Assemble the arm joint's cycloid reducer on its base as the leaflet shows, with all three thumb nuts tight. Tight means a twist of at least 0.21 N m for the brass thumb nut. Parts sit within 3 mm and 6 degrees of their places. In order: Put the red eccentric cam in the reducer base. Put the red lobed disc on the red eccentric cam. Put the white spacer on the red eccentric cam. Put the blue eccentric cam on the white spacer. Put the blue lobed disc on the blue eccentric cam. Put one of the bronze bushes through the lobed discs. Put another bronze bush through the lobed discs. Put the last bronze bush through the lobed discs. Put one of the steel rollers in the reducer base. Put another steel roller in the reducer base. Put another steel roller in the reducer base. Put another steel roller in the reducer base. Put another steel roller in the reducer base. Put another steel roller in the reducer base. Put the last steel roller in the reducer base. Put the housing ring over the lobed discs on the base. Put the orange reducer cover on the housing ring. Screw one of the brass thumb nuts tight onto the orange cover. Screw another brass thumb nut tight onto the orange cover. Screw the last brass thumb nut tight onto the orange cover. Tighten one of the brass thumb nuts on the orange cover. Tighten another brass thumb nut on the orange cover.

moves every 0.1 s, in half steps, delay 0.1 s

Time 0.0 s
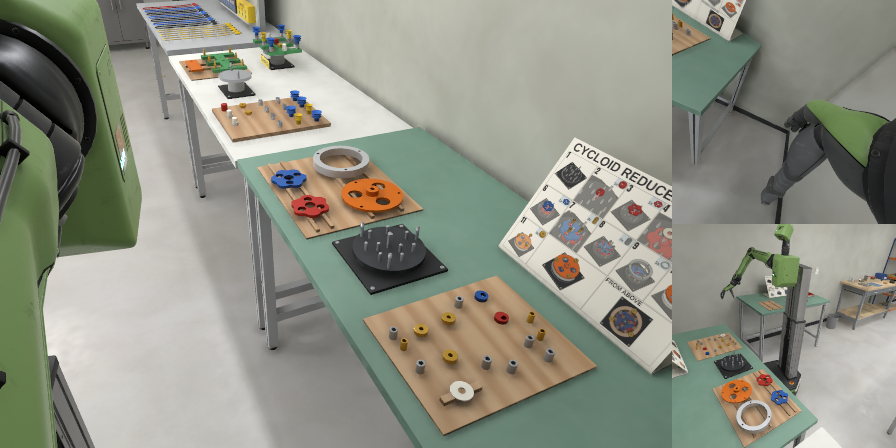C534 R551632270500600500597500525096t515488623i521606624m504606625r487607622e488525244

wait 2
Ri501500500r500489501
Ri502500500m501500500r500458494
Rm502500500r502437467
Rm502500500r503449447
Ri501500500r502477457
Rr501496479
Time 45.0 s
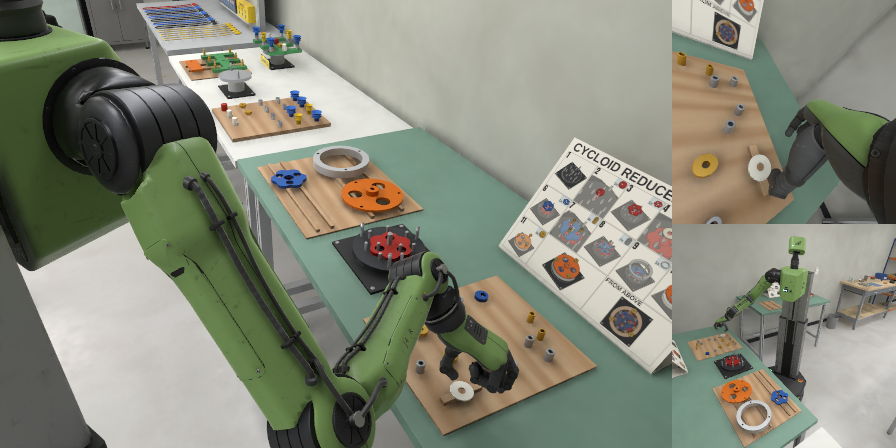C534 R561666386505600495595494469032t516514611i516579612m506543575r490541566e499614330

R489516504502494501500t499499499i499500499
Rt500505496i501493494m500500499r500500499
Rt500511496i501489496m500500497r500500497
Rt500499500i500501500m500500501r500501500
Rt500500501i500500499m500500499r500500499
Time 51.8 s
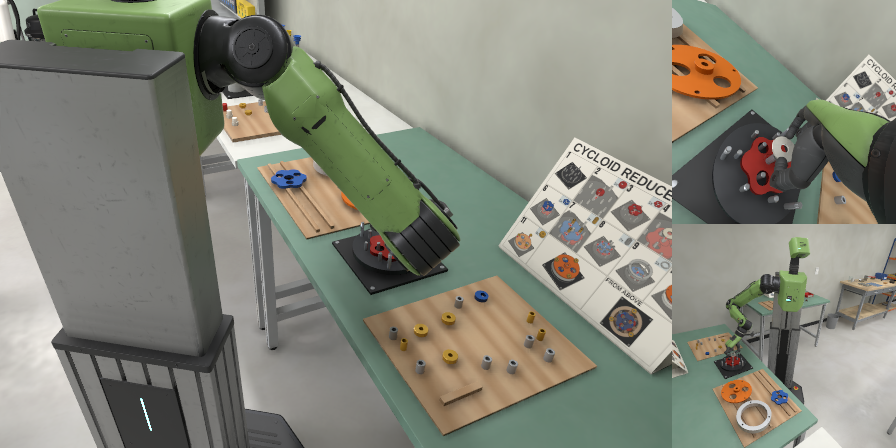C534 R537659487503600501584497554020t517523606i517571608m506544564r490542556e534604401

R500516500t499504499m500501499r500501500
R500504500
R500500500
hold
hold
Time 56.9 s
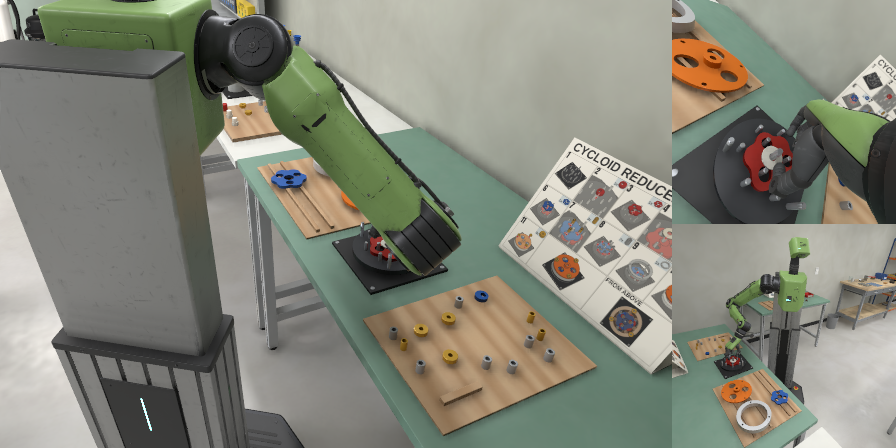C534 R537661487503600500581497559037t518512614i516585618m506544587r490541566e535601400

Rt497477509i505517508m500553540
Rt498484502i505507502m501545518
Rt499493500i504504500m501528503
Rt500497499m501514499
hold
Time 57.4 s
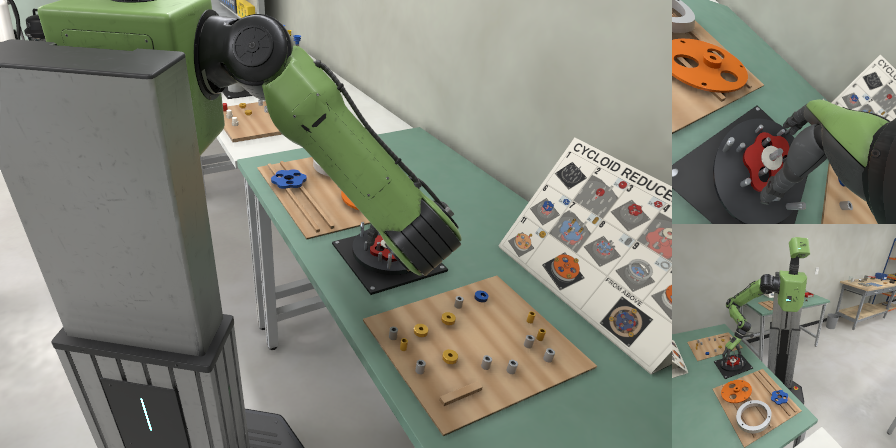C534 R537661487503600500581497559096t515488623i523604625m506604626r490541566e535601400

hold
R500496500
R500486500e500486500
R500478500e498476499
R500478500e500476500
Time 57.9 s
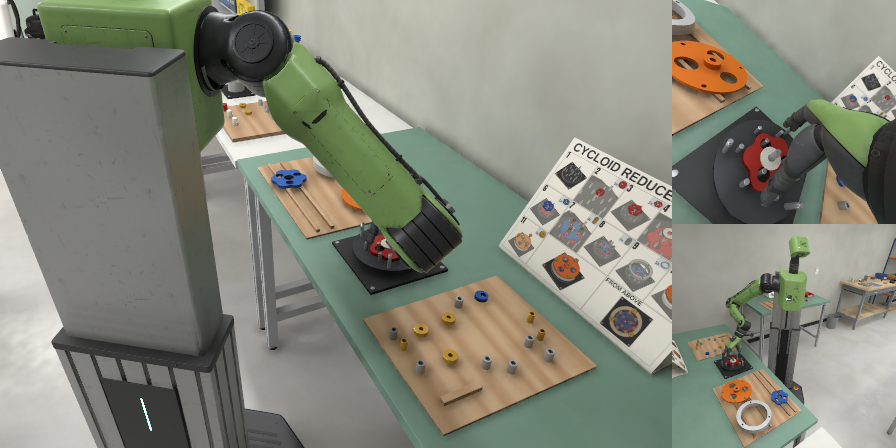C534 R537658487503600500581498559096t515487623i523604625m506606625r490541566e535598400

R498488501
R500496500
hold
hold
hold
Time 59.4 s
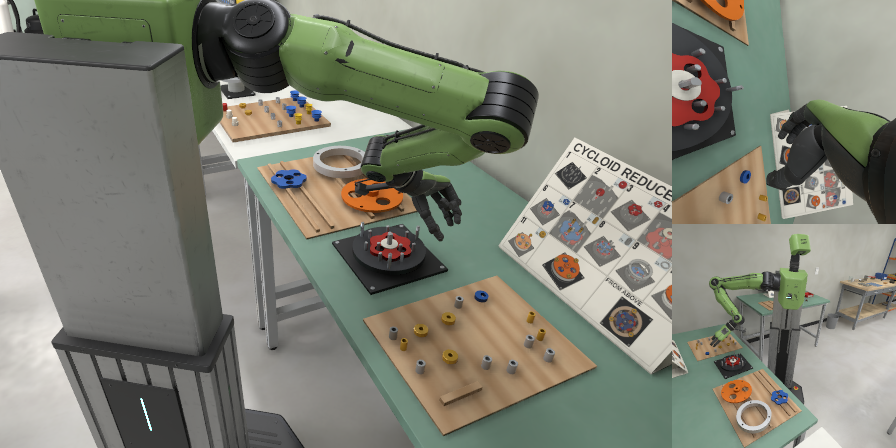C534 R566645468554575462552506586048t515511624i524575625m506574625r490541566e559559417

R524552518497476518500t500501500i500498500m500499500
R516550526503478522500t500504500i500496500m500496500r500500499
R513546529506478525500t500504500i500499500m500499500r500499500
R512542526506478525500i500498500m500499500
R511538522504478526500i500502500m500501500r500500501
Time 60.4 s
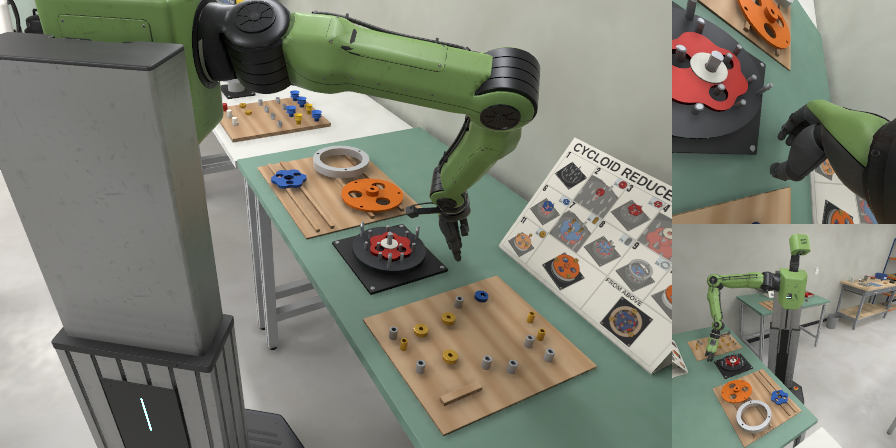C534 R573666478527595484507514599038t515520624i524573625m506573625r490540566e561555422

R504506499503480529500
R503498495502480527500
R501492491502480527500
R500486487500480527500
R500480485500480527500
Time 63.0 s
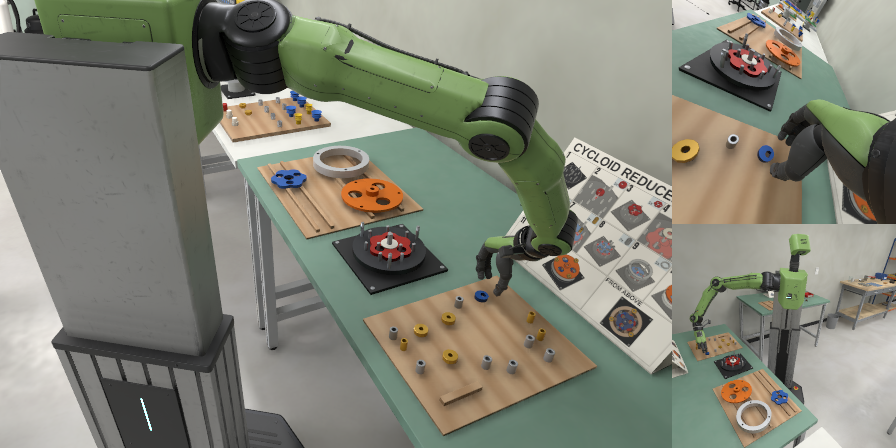C534 R586667451496600498480501598038t515520624i524573625m506573625r490540566e557562410

R485524498502518499500
R489526497503514495500
R492524500501510491500
R496516501
hold
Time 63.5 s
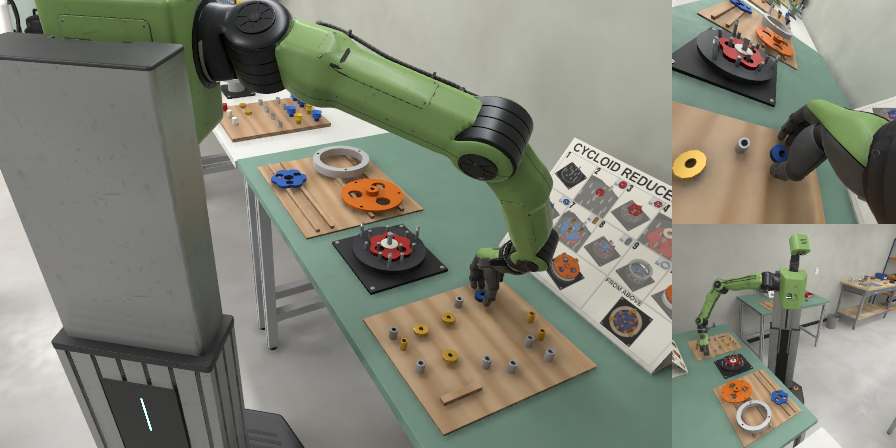C534 R583674451499600500492500600038t515520624i524573625m506573625r490540566e554567405

hold
R500502500500500500500t500505500i500496500m500496500
Rt500512500i500489500m500489500
Rt500505500i500498500m500498500r500500499
Rt500510498i499495499m500497499r500500497
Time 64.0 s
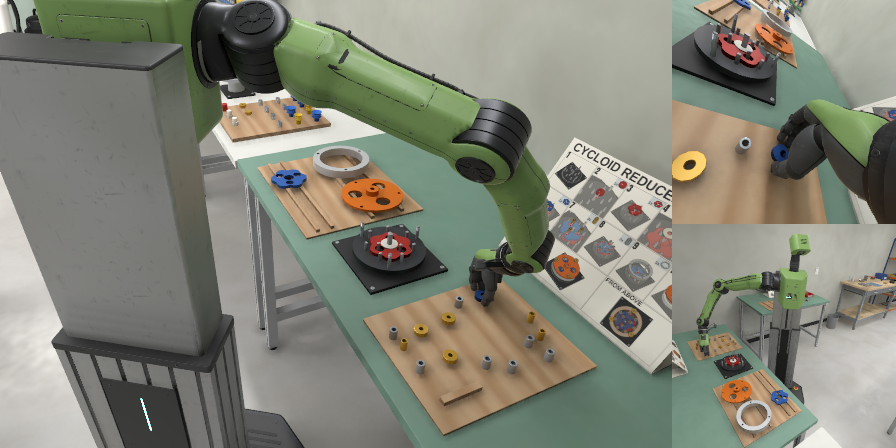C534 R583674451500600500493500600026t515525625i524566626m506566625r490540566e554567405

R500502500t501515496i499494498m500495498
Rr500500497
R500498500500498500500t501510498r500500497
R502486499499492504500
R502474499498484507500r500500497
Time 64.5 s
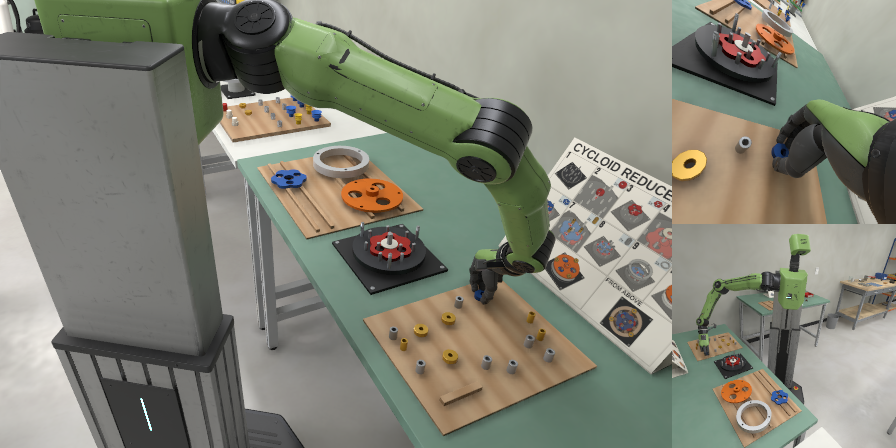C534 R583673451499600499490500599021t515529624i524565625m507565625r490540561e554566406

R502466501497478509500r500501497
R499458504495474512500
R486442517492468521500r500501497
R471430530490464530500
R457438543493474531500
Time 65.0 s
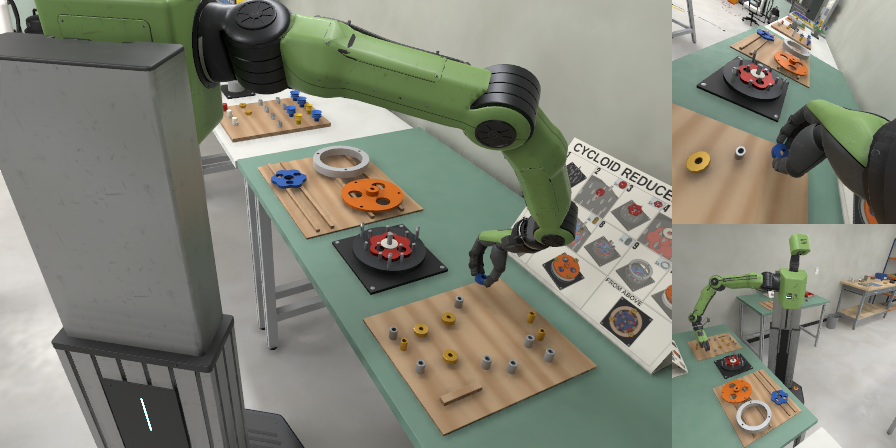C534 R580659454483598492463501593021t515529624i524565625m507565625r490542557e560556419

R454460548496490526500r500501499
R468498539498504507500
R489532531497514484500
R498546526498518473500
R501544525497518471500
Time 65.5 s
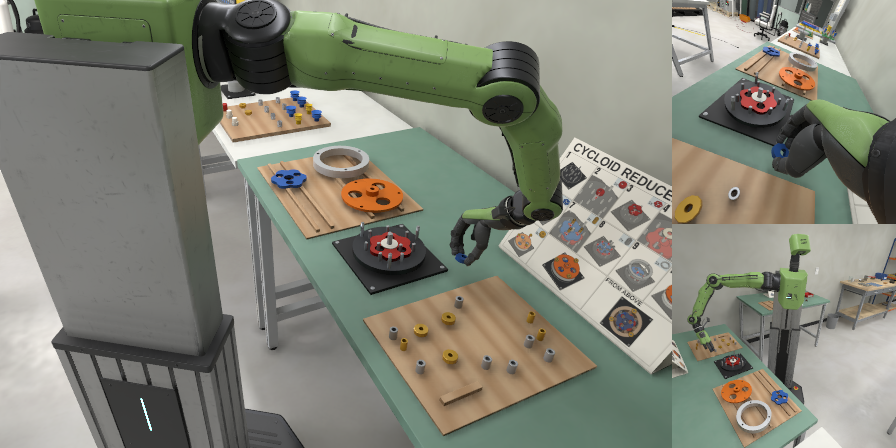C534 R573661464482598489467504594021t515529624i524565625m507565625r490543556e561554423

R501538523497518471500
R500532521498518473500
R499526517497520471500
R500520515496520472500
R500514513496518474500
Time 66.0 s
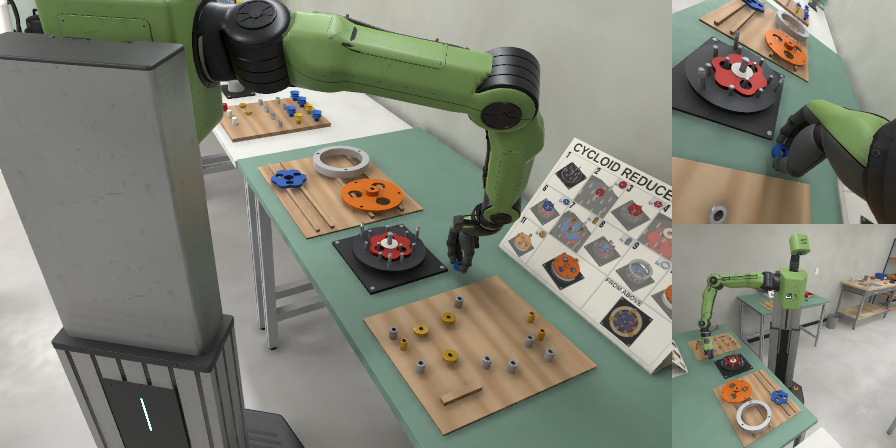C534 R574669469506599486487514598021t515529624i524565625m507565625r490543556e561555421

R499510511496518474500
R498504507496518472500
R497496503496520472500
R496490499496520474500
R494486495496518474500
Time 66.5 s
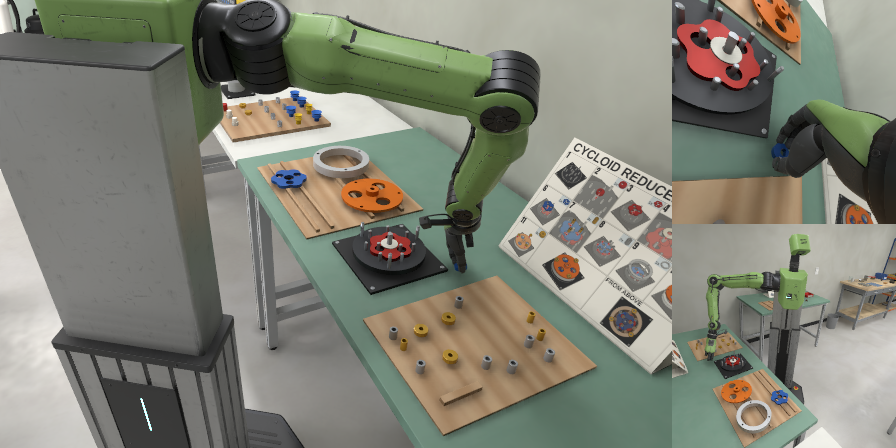C534 R575669471528594479509519598021t515529624i524565625m507565625r490543556e560556420

R494480494496518472500
R493474490496520472500
R491470486496520474500
R491464484494520475500
R488458481494520475500
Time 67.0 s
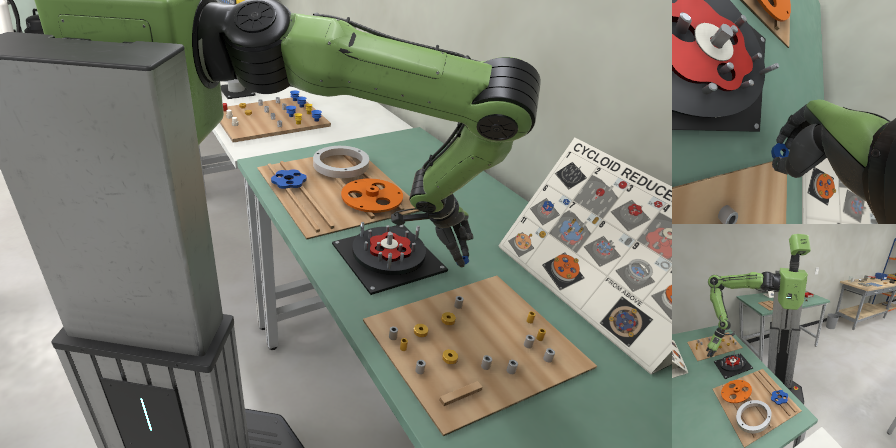C534 R573662467545583468532518593021t515529624i524565625m507565625r490543556e560557419

R485456479496520474500
R483452478497522476500
R476448482502524480500
R454450512524530495500
R434454543542536508500
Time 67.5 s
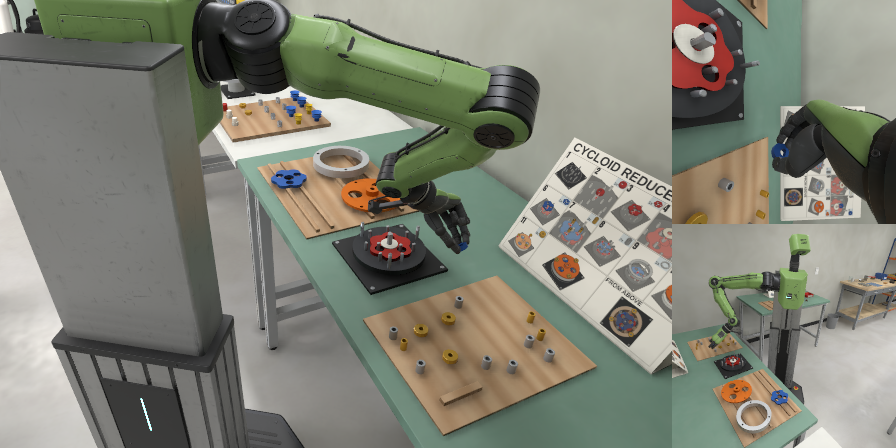C534 R566649465550577461555506583021t515529624i524565625m507565625r490543556e558560415

R425460556550538518500
R429470553548534521500
R458482534529522514500
R487494512510508505500
R501500502502500501500
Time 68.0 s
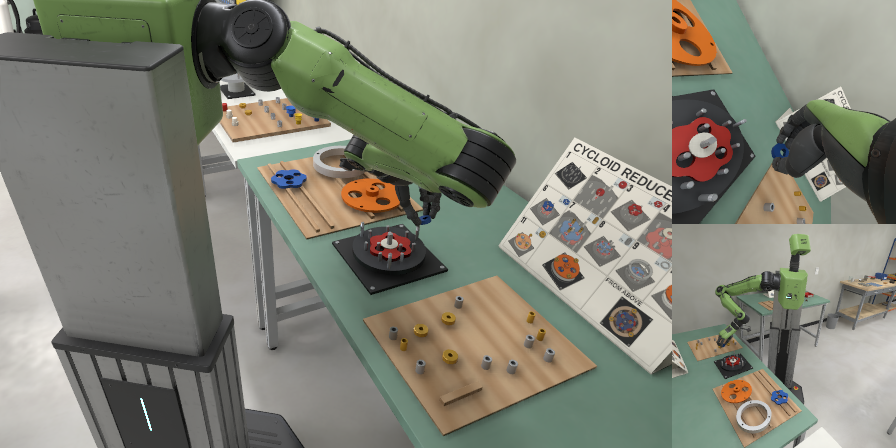C534 R551642476532592478574490566021t515529624i524565625m507565625r490543556e551577407

R502500501
hold
R495500504502504501500
R470498520519518513500
R447498537534534523500
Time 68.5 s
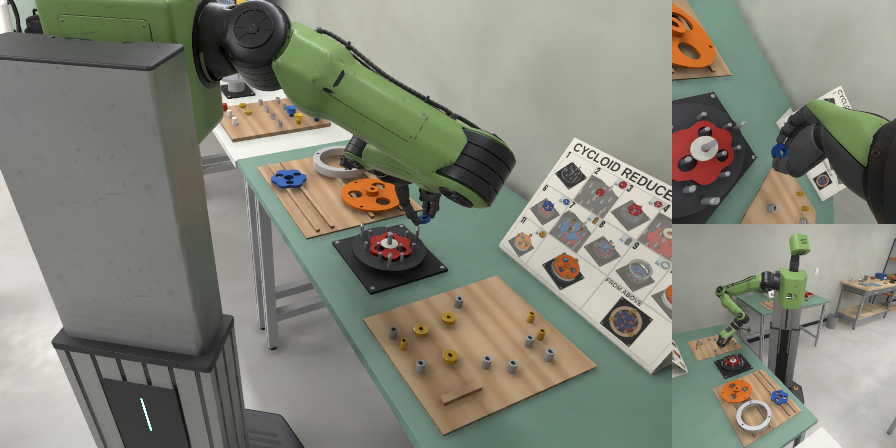C534 R549643478527595483578489561021t515529624i524565625m507565625r490543556e548581406

R441508545534542529500
R448522541528540529500
R465530528517526522500
R481532514509512514500
R493522504
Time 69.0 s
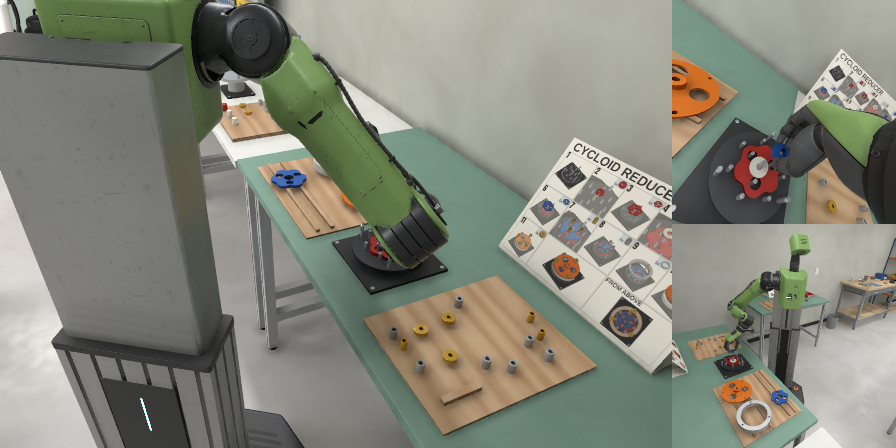C534 R536649488502600500594498534021t515529624i524565625m507565625r490543556e531605407

R498508501501500502500
hold
R498498501
hold
hold
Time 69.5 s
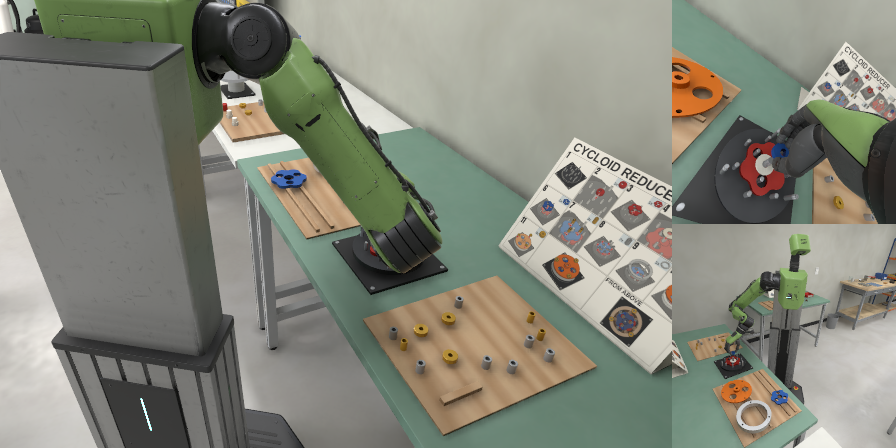C534 R536649488501600500594499534021t515529624i524565625m507565625r490543556e530606406

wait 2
R500504500
R500518500e500518500
R498532501e500534500
R498536501e500540500
R498528501e500532500
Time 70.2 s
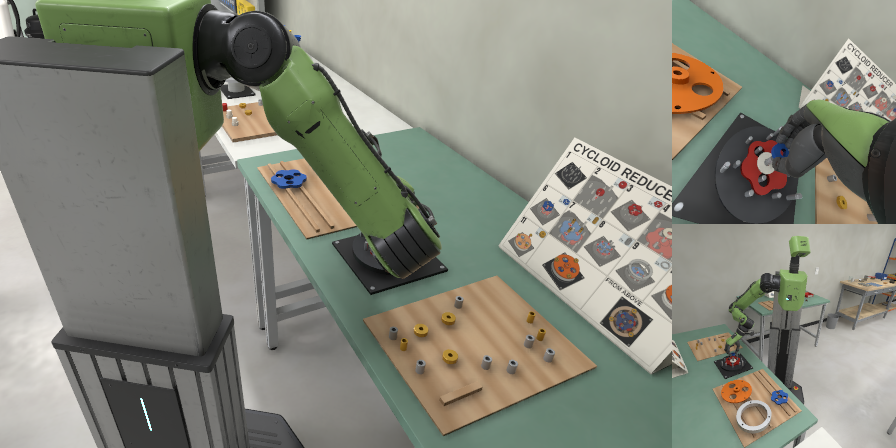C534 R536655488501600500594499535021t515529624i524565625m507565625r490543556e530611406

R498516501
hold
R500500500
hold
hold
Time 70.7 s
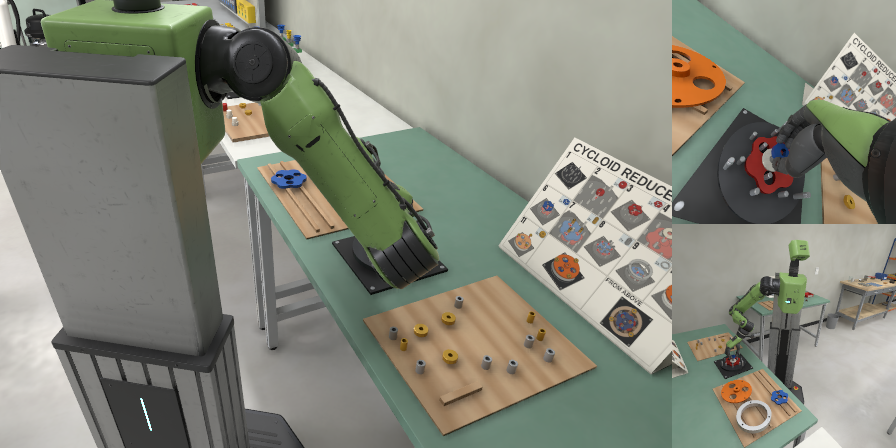C534 R536657488501600500594499534021t515529624i524565625m507565625r490543556e530613406

R498500501498502501500
R498498501496504501500
R499498502496506501500
R499500502496506501500
hold
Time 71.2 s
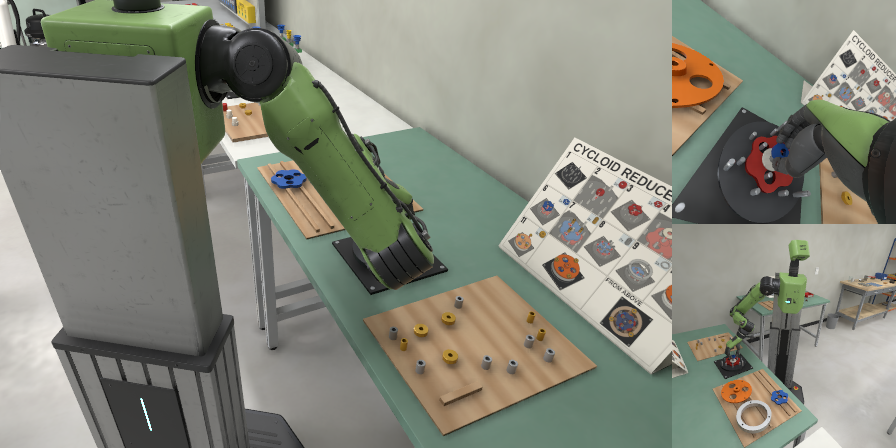C534 R536657488500600497595501531021t515529624i524565625m507565625r490543556e528616409

hold
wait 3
R500500500
R501502498
R501506498
R500508500
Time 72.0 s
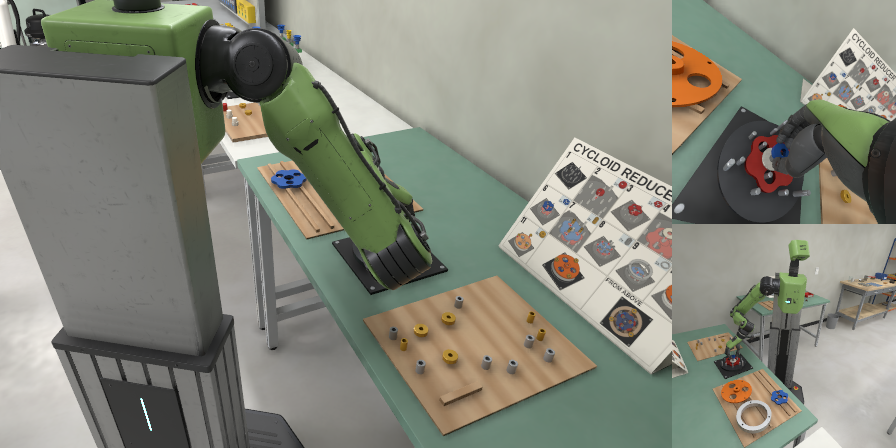C534 R536658488500600497595501531021t515529624i524565625m507565625r490543556e528616409

R500510500501500502500
R500510500
R500506500t501510497i499496499m500494497
R498502501
hold
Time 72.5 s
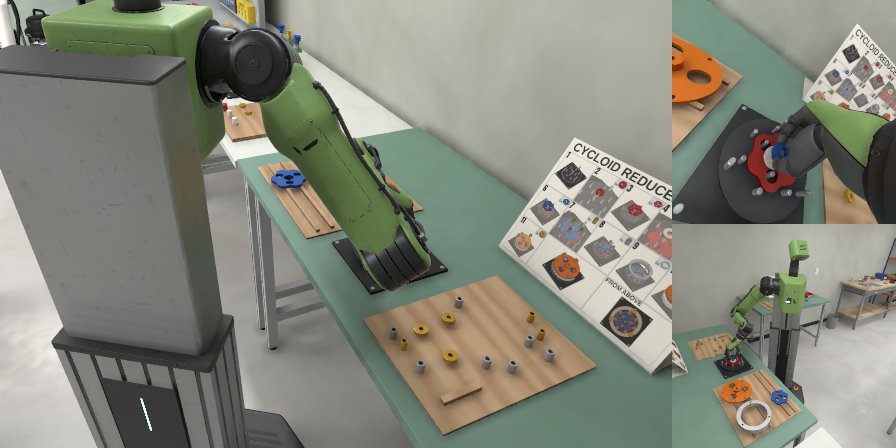C534 R536660488499600497595502531021t516529624i523566625m507565624r490543556e528616408

hold
hold
R500504500500498500500
R500510500
R500514500
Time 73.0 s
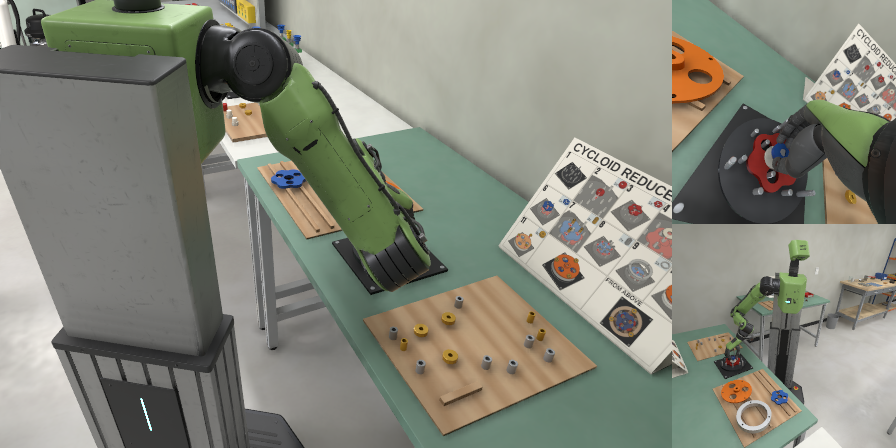C534 R536661488499600497595502532021t516529624i523566625m507565624r490543556e527616408

R498514501499500502500t501508498i500497499m499496499
R498508501t500503500i500499500m500499500
Rt500499500i500501500m500501500
Rt500498500i500502500m501502500
Rt500498500i500502500
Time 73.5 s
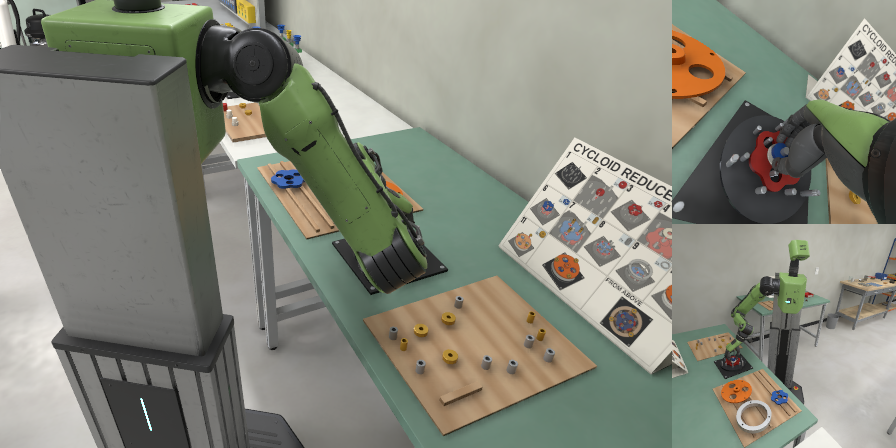C534 R536663488498600497595503532024t515528624i524567625m507567625r490543556e526617408

Rt500498500
R500498500t500498500m500501500r500499502
R500486500501500498500t500498500i500501500r500499505
R500476500501498496500t500498500m499502500r500498506
R498472501501498496500i500501500r500498506
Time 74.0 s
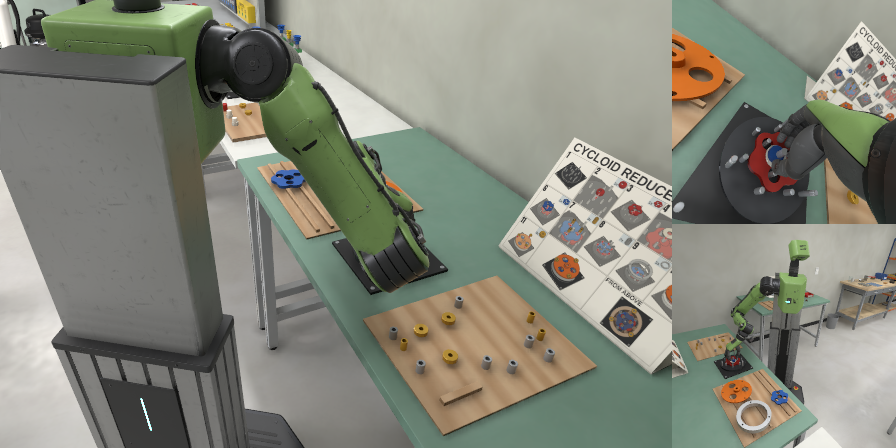C534 R536660488499600497595502532028t515525624i524569625m507569625r490541561e528616408

R498474501501500496500r500499505
R500484500
hold
Rr500500501
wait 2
Rt500498501i500502501
Rt500491502i499511503m499490494
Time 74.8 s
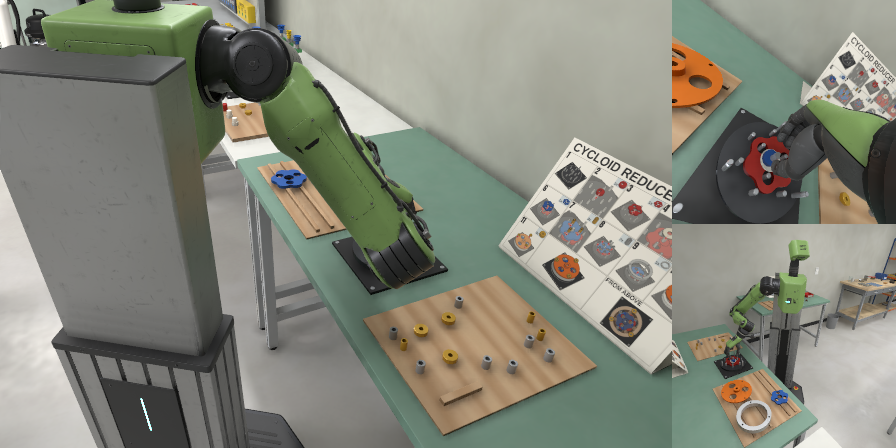C534 R536657488501600497595500532031t515524624i524570625m506570625r490540566e529615408

Rt499479502i496524502m499477477
Rt500470499i493530498m500477463
Rt500473497i493524496m501486463
Ri495513496m501497476
Rm500498489
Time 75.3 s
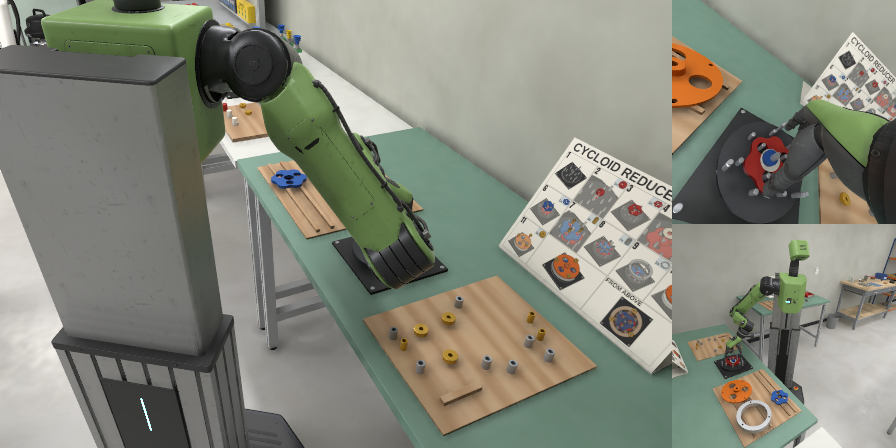C534 R536657488501600497595500532069t515490624i516605624m506544581r490540566e529615408

Rm500499494
Rm500499496
R498496501
R498484501e500486500
R500474500e499472498
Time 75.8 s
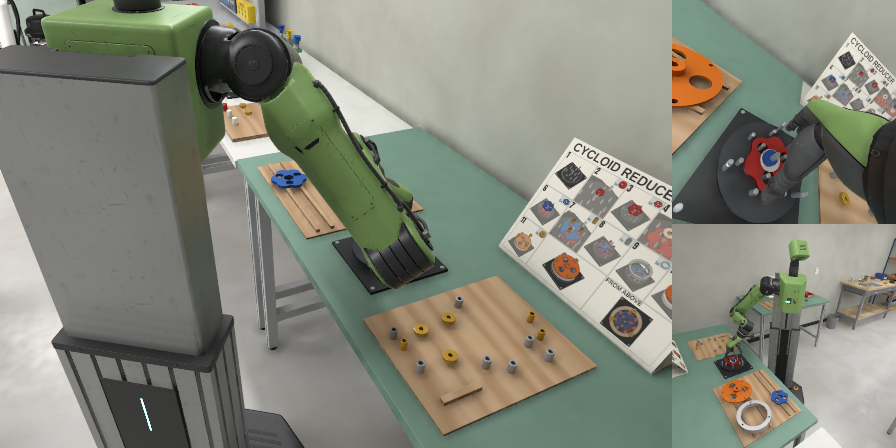C534 R536655488501600498595500532069t515488623i515601625m506543575r490540566e529614409

R502474499e501468498
R499484498e501482498
hold
R500500500
hold
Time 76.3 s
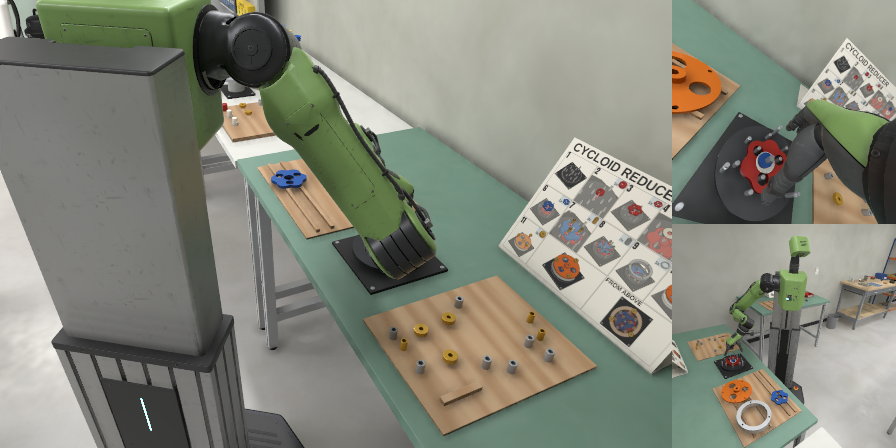C534 R536652488501600497595500532069t515488623i515601625m506543575r490540566e529610408

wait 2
B500500503
B501500512
B503500524
R499500502 B505500534
R499500504 B506500543
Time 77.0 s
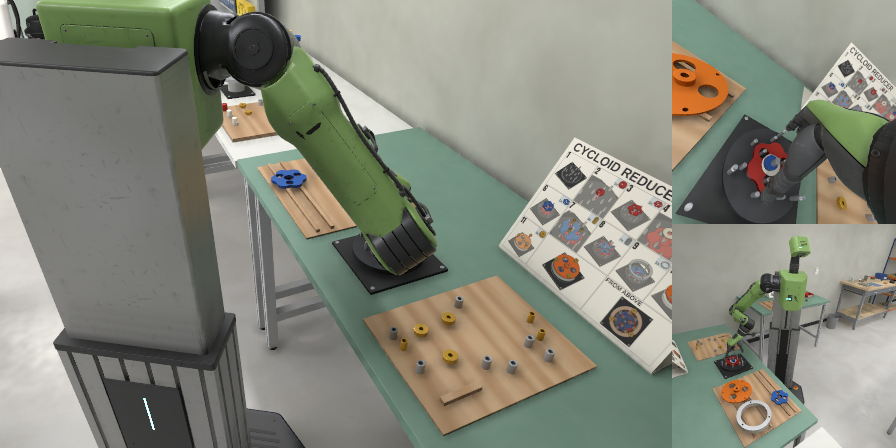C534 R533651494501600498593500537069t515488623i515601625m506543575r490540566e530610416

B506500551
R498500501 B507500559
B508501566
B509501570
R499500502 B509501573
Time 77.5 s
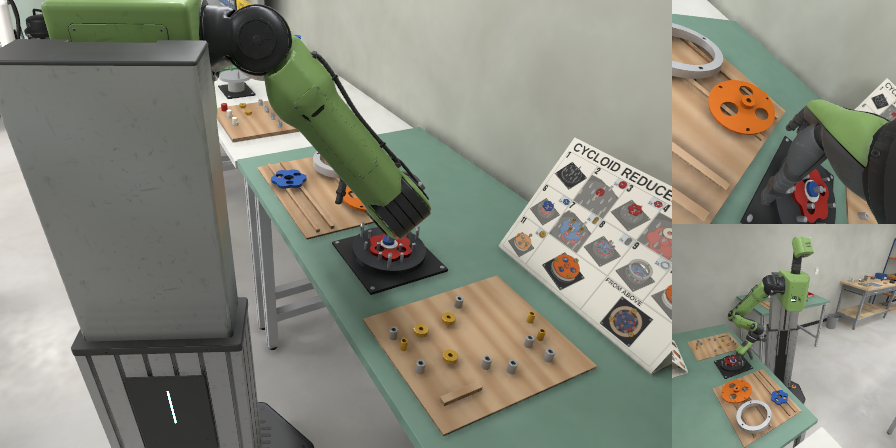C534 R515652519502600498582500557069t515488623i515601625m506543575r490540566e530611445

B509501575
B509501576
R498498499 B509501574
B508501570
B508501566
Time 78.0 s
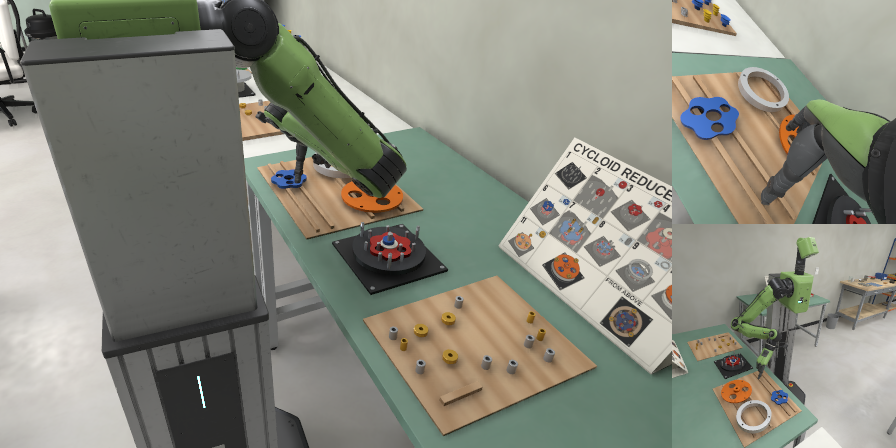C534 R485651545502600498562500578069t515488623i515601625m506543575r490540566e521611477

B507501561
B506501552
R501500498 B504501543
B503501534
B502501525
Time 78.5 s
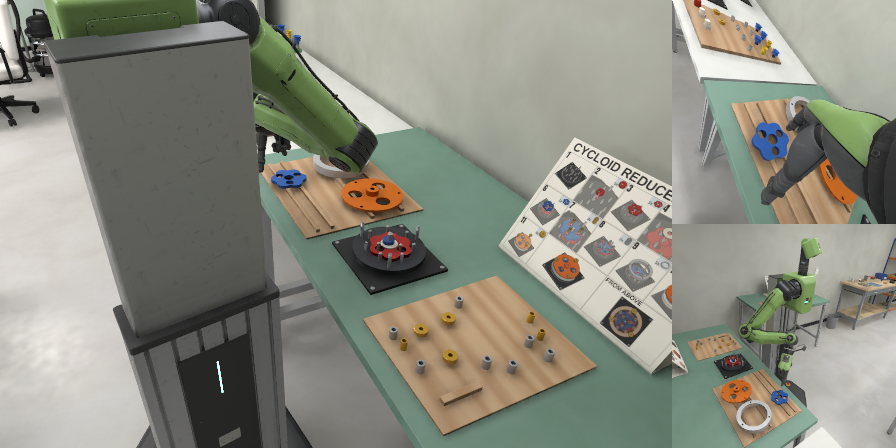C534 R461651557503600499545500589069t515488623i515601625m506543575r490540566e510611496

B501501513
R502500499
hold
hold
hold
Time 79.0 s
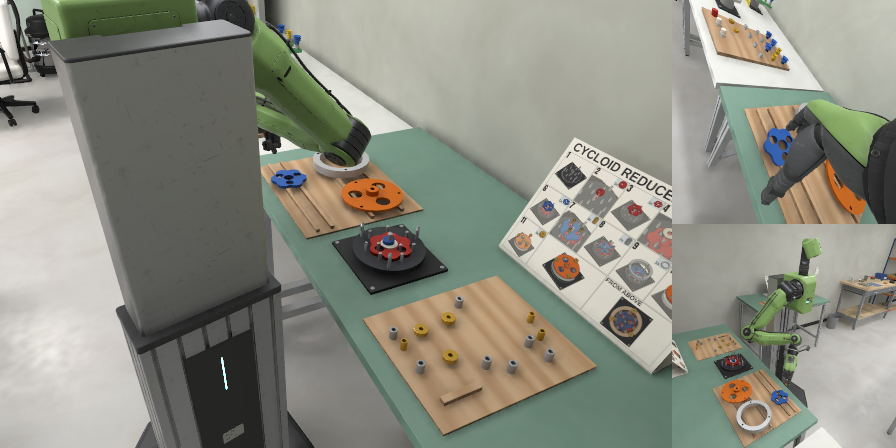C534 R457651558503600499543500590069t515488623i515601625m506543575r490540566e509610498

hold
R511504507502510499500i500501500 B500500500
R526510515502524499500t500504501i500497501m500500499r500500499
R539524526502538499500t500502501i500502500r501500500
R550536535504550499500r500500501
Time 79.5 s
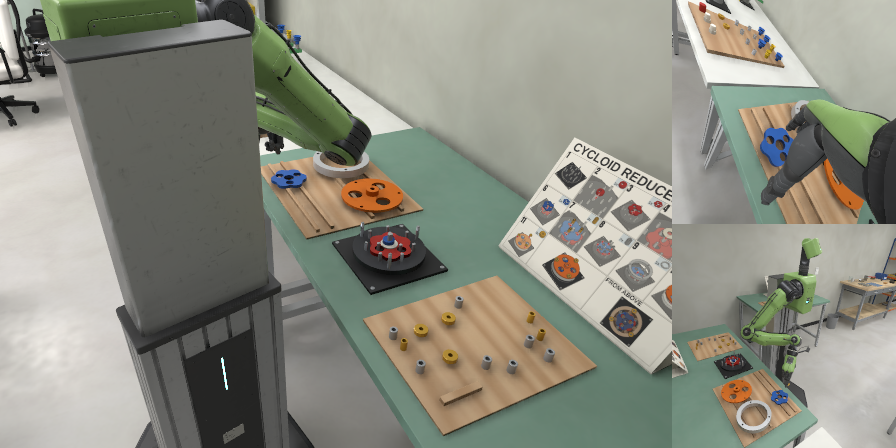C534 R461653560503600500553499585066t515490624i515600626m506543574r490540566e509610499

R553542536504554499500r500500501
R547542531504548501500m500500501
R536536522504536501500
R526526515502524501500
R512514507502512499500
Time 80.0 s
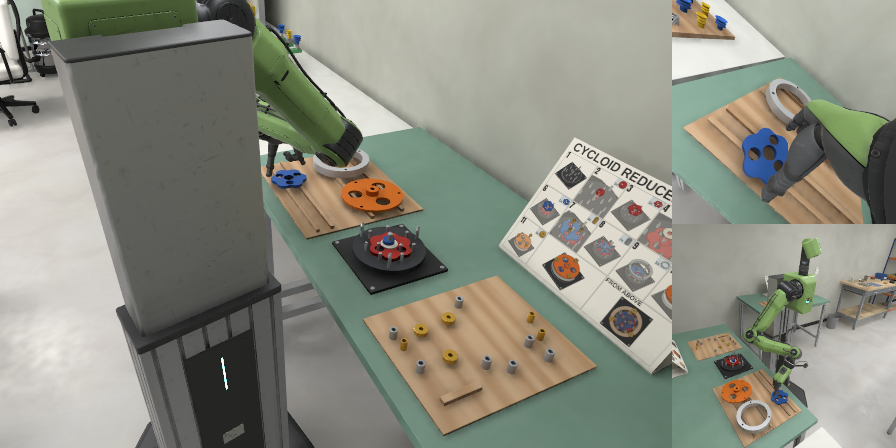C534 R472664568503600502583497555066t515490624i515601625m506543575r490540566e504613502

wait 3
R500500500
hold
hold
R501514502499500502500
R501526502
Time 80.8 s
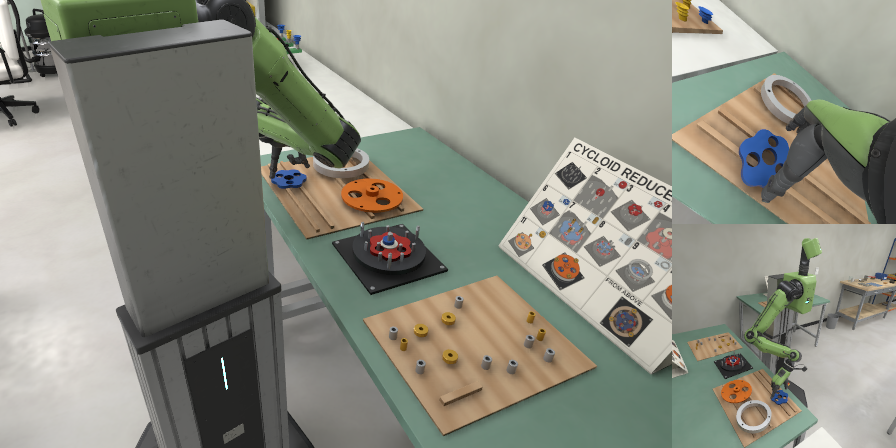C534 R474666569503600502585497553067t515490624i515601625m506543575r490540566e504614502

R500532500497500503500
R498528501497500503500
R498516501499500502500
R500506500
hold
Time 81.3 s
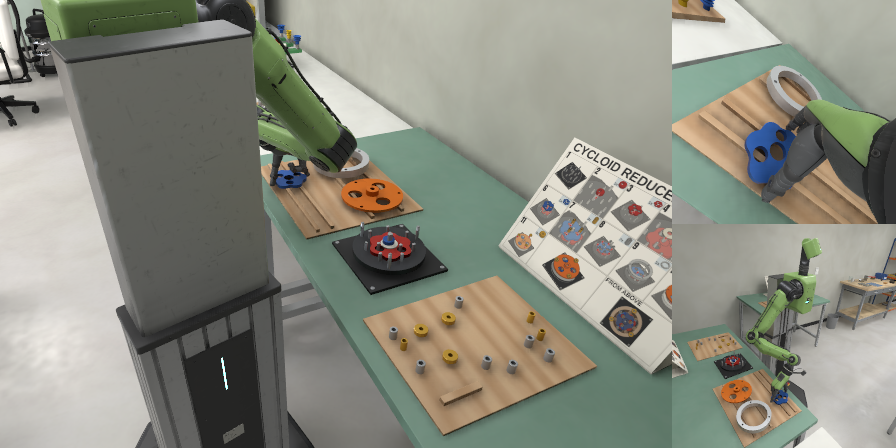C534 R473673569500600500585500553067t515490624i515601625m506543575r490540566e502615501

hold
Rt500506501i500497500
Rt500507500i500491500
Rt500506500i500496500
Rt500504501i500499500m500500499r500500499
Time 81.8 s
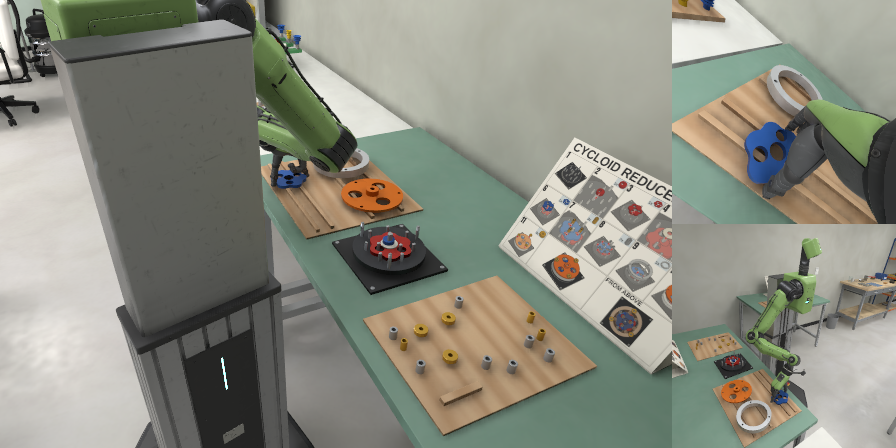C534 R474673569500600500585500553061t515494624i515597626m506543575r490540566e502615501

Rt500513503i500493502m500500497r500500497
Rt500520503i500482503
Rt500520502i500480503m500500497r500500497
Rt501521501i501478502m500500497r500500497
Rm500500497r500500497
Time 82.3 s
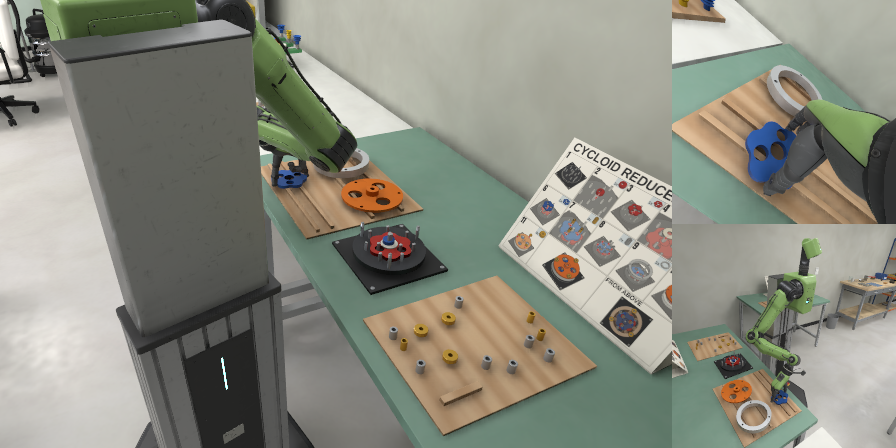C534 R473673569500600500585500553058t515497625i515597626m506543571r490540562e502615501

Rm500500497r500500497
R500498500m501500497r500500497
R498488501502498499500
R498474501503498497500i500482502m500500497r500501497
R499470498
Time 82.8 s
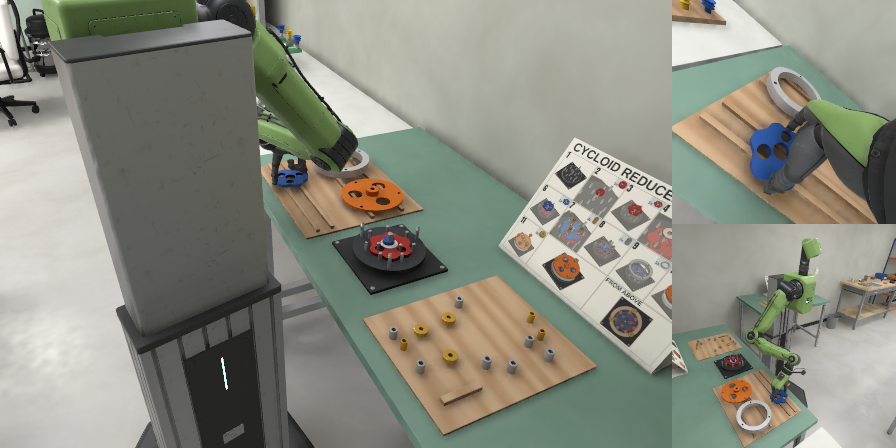C534 R473670569501600501585499553056t515498625i516595626m507544566r490540558e503614501

R499472498501500498500m500500497
R499482498501500498500t500519501m500501498r500501499
hold
R500500500
Rm500501499r500501499
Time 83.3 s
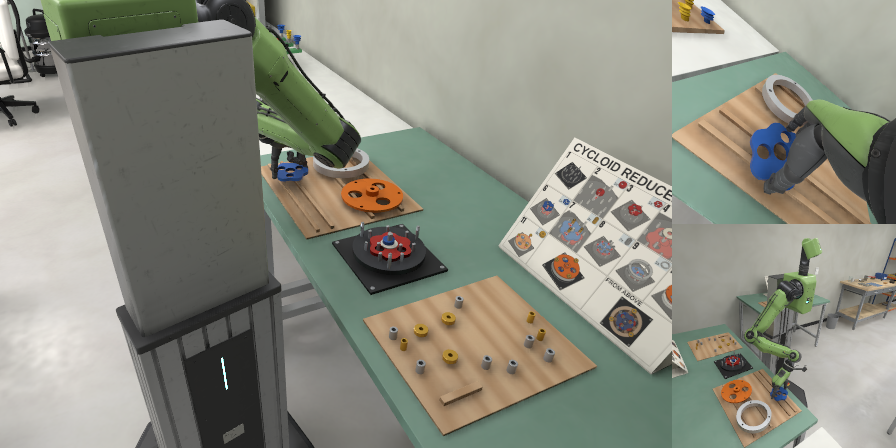C534 R474666569503600502585497553056t515498625i515596627m506544563r490542556e504613502

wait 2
R498494501
R500482500e500482500
R500466500e500464500
R499454498e500456500
R499448498e502456501
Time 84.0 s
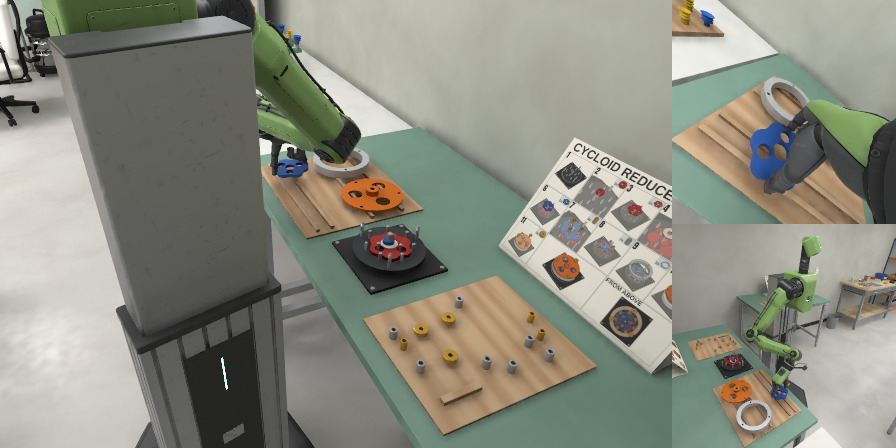C534 R473661569503600502585497553057t515498625i515596627m506545562r490543555e504607502

R500450500e502454501
R500458500e500458500
R500474500e499468498
hold
hold
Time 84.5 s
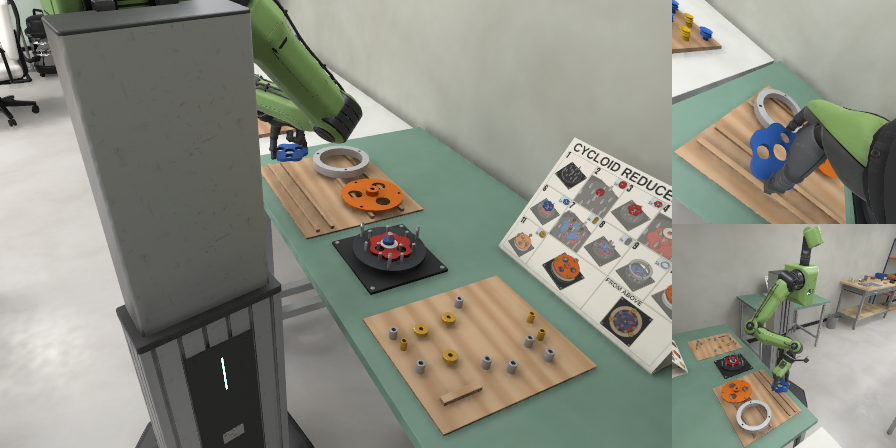C534 R473651569503600502585497553057t515498625i515596627m506545562r490543555e504598502

hold
hold
hold
B495500493
B483500480
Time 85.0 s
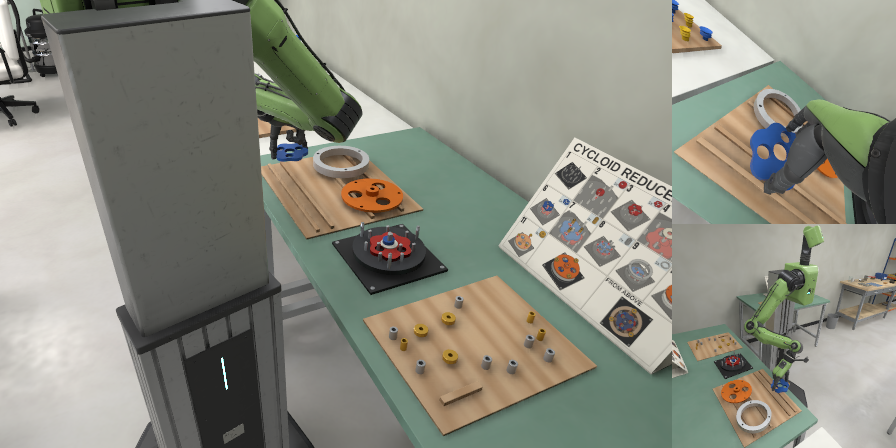C534 R475651568503600502585497553057t515498625i515596627m506545562r490543555e505598501

B469501465
R508496491 B458502452
B450502443
R502498493 B444503438
B443503434
